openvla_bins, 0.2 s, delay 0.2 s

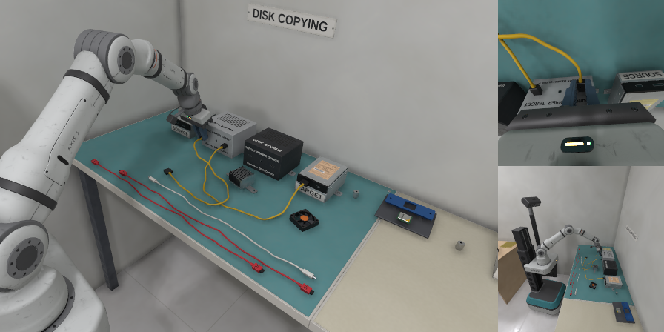R -169 -110 1219, 14 65 75, -79 -37 48, 16. Base. Camera 637, 7 -84 -54

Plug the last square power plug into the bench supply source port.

129 127 130 128 128 128 0 128 128 128
